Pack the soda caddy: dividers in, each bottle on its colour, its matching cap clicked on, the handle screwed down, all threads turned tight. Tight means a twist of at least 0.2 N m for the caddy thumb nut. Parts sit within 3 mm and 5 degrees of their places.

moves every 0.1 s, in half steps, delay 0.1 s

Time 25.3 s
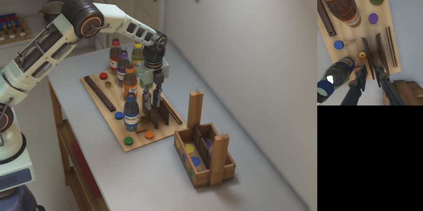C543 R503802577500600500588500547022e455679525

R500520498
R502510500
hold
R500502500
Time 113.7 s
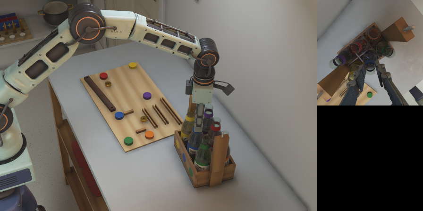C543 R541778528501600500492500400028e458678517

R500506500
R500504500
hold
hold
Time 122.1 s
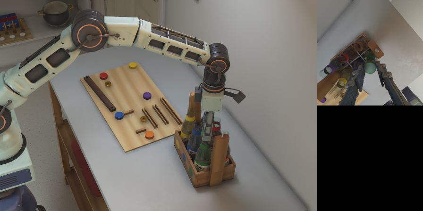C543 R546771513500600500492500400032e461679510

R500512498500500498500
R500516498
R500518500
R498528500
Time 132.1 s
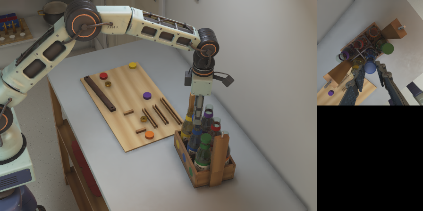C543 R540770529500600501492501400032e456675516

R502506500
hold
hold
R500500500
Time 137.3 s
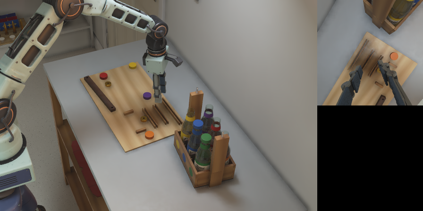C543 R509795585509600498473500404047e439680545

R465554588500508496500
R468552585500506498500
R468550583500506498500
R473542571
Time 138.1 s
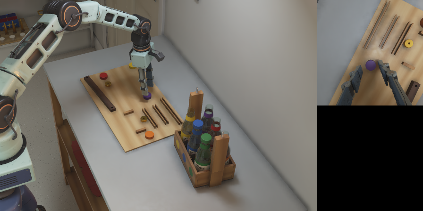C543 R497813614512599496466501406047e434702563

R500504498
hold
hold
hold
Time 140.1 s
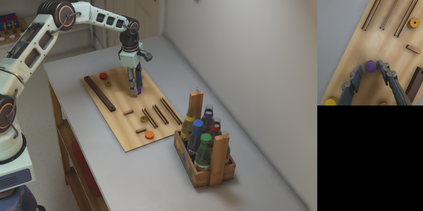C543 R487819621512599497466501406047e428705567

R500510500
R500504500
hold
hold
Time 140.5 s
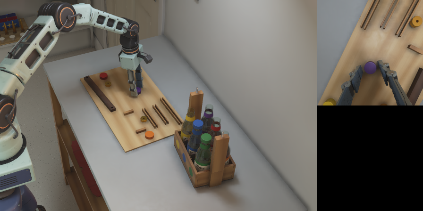C543 R487821621512599497466501406047e428706567

R500500500500500500460
R500500500500500500460
R500500500500500500460
R500500500500500500466
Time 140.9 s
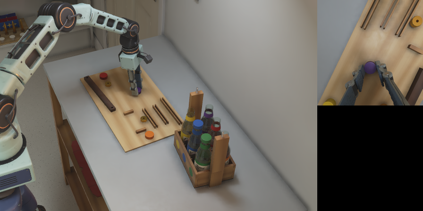C543 R487821621512599497466501406033e428706567

hold
hold
R502488498
R504464497
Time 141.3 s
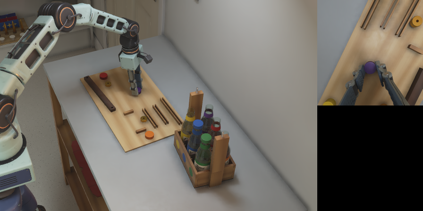C543 R487821621512599497466501406032e428706567

R518444484
R538440466
R556440450
R565438443
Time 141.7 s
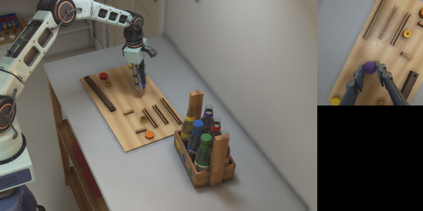C543 R493809616512599497466501406032e429699564

R567436442e526468469
R567436442
R569438444
R569438442
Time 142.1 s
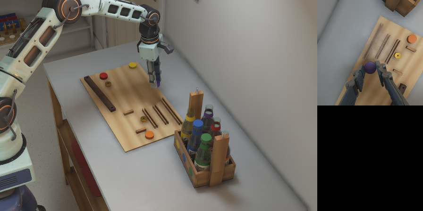C543 R507795604512599497466501406032e435691557

R569438442
R569438442
R571436442
R569436442
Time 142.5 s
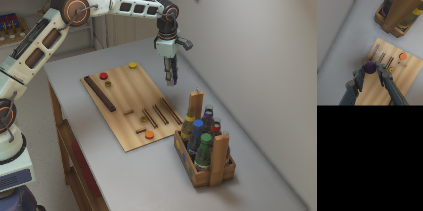C543 R523782591512599497466501406032e442688549

R569436442
R568438440
R568442438
R568448436500498500500
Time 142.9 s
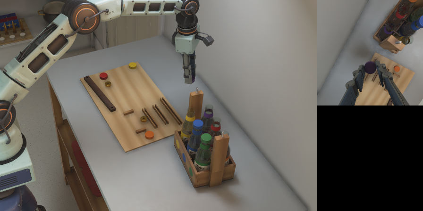C543 R538768578512599497466501406032e451688541

R564464433
R561482429
R545506427
R525528426498502500500
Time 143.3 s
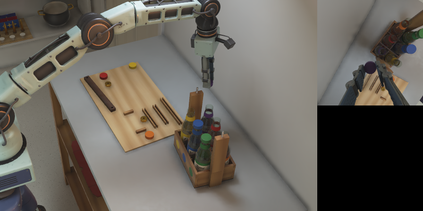C543 R551761563512599497467501406032e461694532

R506540436
R492538453
R487526472
R491514489500500500500
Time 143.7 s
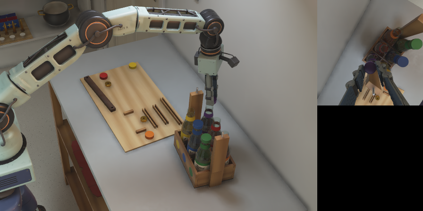C543 R552769550512599496466501406032e461689527

R498508498
R500504502
R500502502
hold
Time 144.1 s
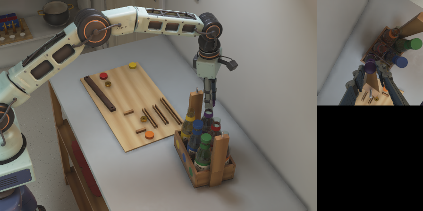C543 R551771550512599496466501406032e460688527

hold
R498506500
R498512500
R498516500
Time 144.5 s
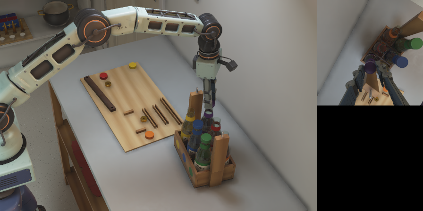C543 R551772550512599496466501406032e460688527

R500520500
R500528500
R500532500
R498532500
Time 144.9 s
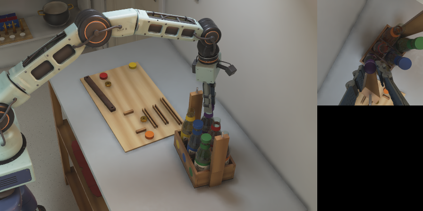C543 R551776550512599496466501406032e460689528

R498538500
R500532500
R500524500
R500516500
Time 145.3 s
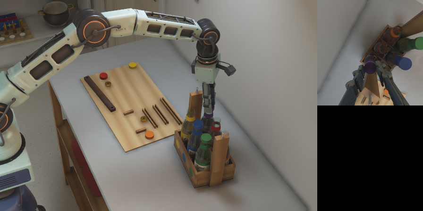C543 R551776550513599497466501406032e460689528

R498512500
R498510500
hold
hold
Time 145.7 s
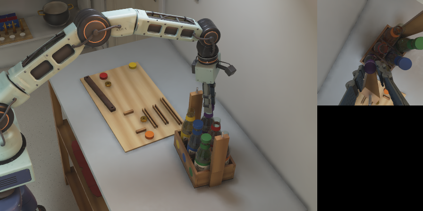C543 R551776550513599497466501406032e460689528

R502502500500500500500
hold
R500502500
hold
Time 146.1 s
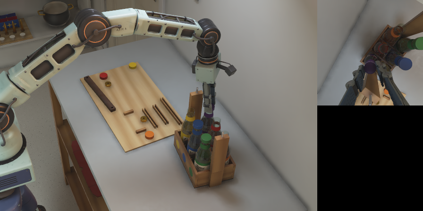C543 R551776550513599497466501406032e460688528

R500500500
hold
hold
hold
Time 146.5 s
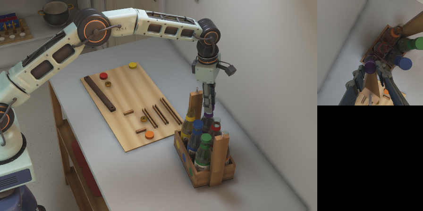C543 R551776550513599497466501406032e460688528

hold
R500500500500500500515
hold
hold
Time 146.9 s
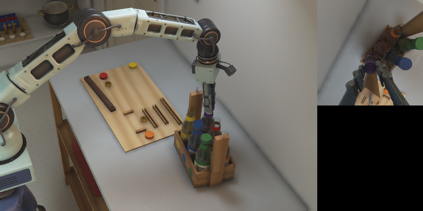C543 R551776550513599497466501406034e460688528

hold
hold
hold
R500486502
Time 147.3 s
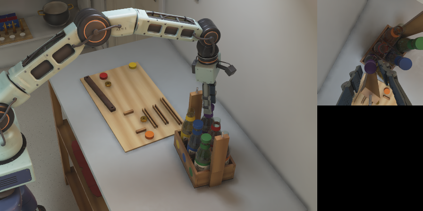C543 R551776550513599497466501406047e460688528

R500462504500498500500
R497442522500492500500
R496438550498482498500
R489450577497472496500
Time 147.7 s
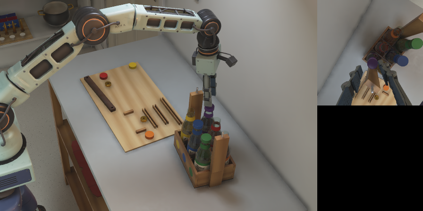C543 R551766553513599497470501404047e459687527

R477470592499466494500
R464492596499466494500
R454514595499470494500
R447532592501472494500
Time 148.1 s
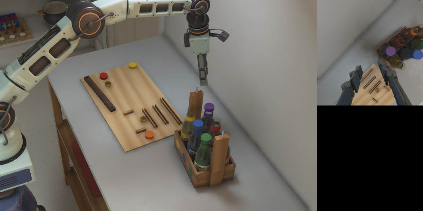C543 R545762573518598500494501400047e455686533

R443540586501472494500
R442544582501472494500
R442546582501472494500
R442546582503472494500
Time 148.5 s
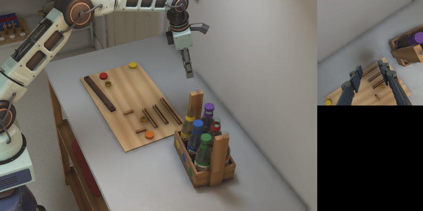C543 R533770592522597504515500401047e447683541

R440546579502472496500
R440546579503472494500
R442548580503470494500
R440548581503470494500
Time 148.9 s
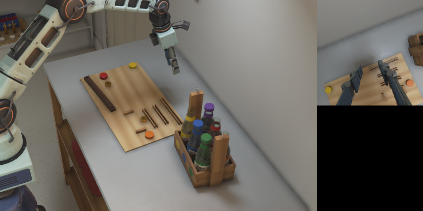C543 R520781609525596510536501407047e440683547

R442548580503472494500
R440550579502472496500
R440548579502474496500
R440548579502474496500
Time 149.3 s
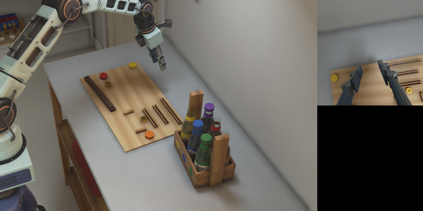C543 R507791626525595517555500417047e436688554

R440548581504472497500
R440548581504470497500
R442548580504470497500
R440546579504472497500
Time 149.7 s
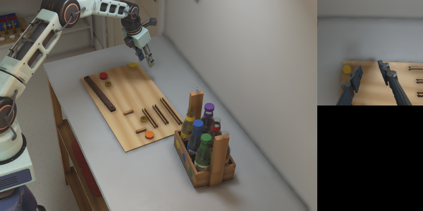C543 R494802644524594524571500430047e433696561

R445546576504476497500
R450540566504482498500
R464530548502490500500
R478518532
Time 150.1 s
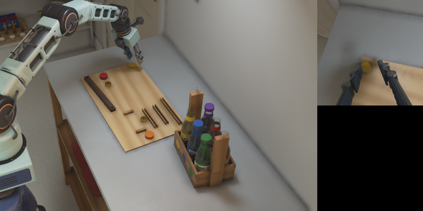C543 R482811659521593529582500442047e430708567

R492512513
R500506502
R500502500
hold
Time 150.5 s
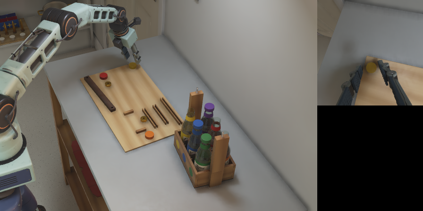C543 R480813662521593530582500443047e429713569

R500502500
hold
hold
hold
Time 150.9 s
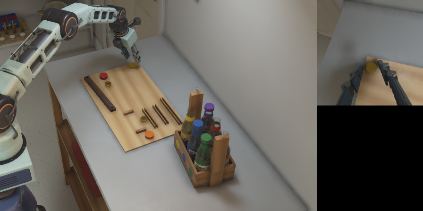C543 R480813662521593530582500443047e429713569

R502512500
R502524500
R502528500
R500520500
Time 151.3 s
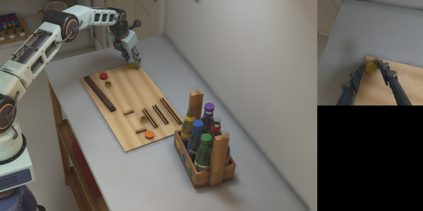C543 R480817662521593530582500443047e430716569

R500516498
R500514500
R500510500
R500504500
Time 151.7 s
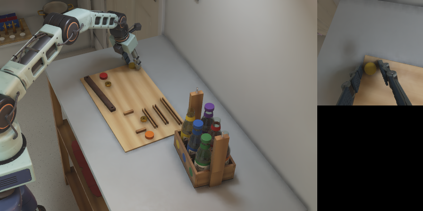C543 R480820662521593530582500443047e430718570

hold
hold
hold
R500500500500500500460
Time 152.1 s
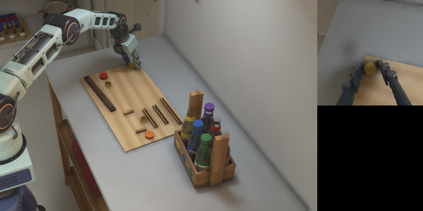C543 R480821662521593530582500443047e430719570

R500500500500500500460
R500500500500500500460
R500500500500500500465
hold
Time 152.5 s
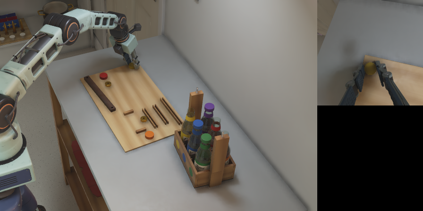C543 R480821662521593530582500443032e430719570

hold
R500490498
R503472494
R509460477
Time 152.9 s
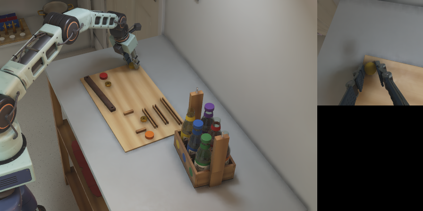C543 R480819662521593530582500443032e430718569

R518462452
R525464428
R530462415
R533460407
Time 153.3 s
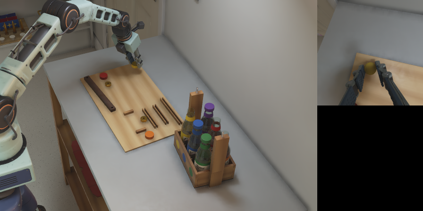C543 R485811650521593531582500443032e432703564

R534460405
R533462407
R533462407
R533460407
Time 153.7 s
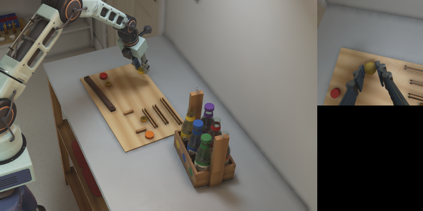C543 R492802630521593530582500443032e436686552

R533460407
R533462407
R534462405
R534460405e508460436
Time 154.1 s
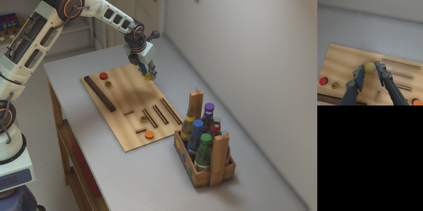C543 R500793609521593530582500443032e440674538

R536460406
R535462410
R535462410
R533462407
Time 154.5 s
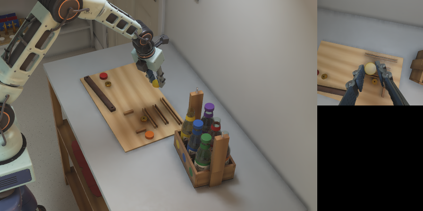C543 R507785589521593530582500443032e442666523

R534460405500502502500
R533460407
R535464408
R541466410
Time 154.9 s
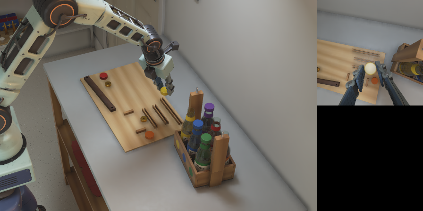C543 R515776568521593530582500442032e441660509

R549466413
R556472420
R560482433500498500500
R560494451
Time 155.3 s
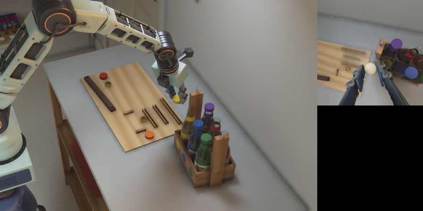C543 R526769550521593530582500442032e442658498

R552500468
R534506482
R515506492
R504506498
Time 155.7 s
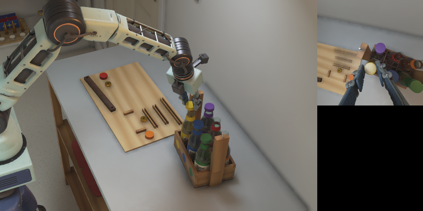C543 R535770544520593530582501443032e448663495

hold
hold
hold
R500508502
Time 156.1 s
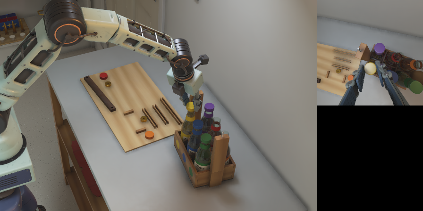C543 R535770544521593530582500443032e449663495

R502516502500500502500
R502520502
R500520500
R498526500
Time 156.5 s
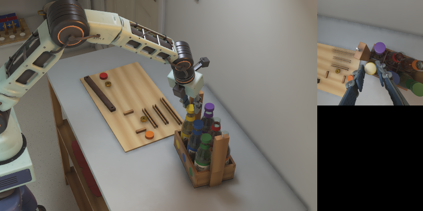C543 R536774544520593530582501443032e450664495

R500530500
R498536500
R500542500
R498534500
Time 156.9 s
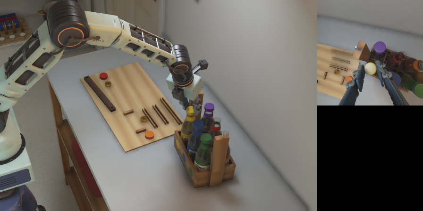C543 R536775544522593531582500443032e452665495

R498526500
R498520500
R498514500
R498512500
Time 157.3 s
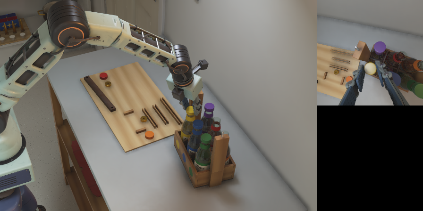C543 R536775544522593531582500443032e451665495

hold
hold
R502502500500500500500
hold
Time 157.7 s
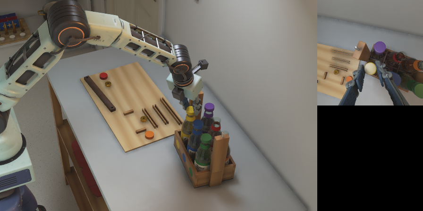C543 R536775544522593530582500443032e451665495

hold
hold
R500500500
hold
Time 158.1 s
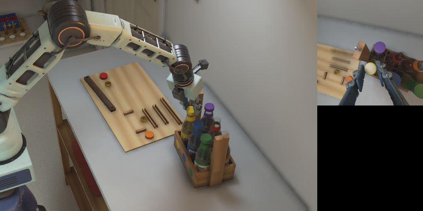C543 R536775544521593530582500443032e451665495

hold
hold
hold
R500500500500500500515
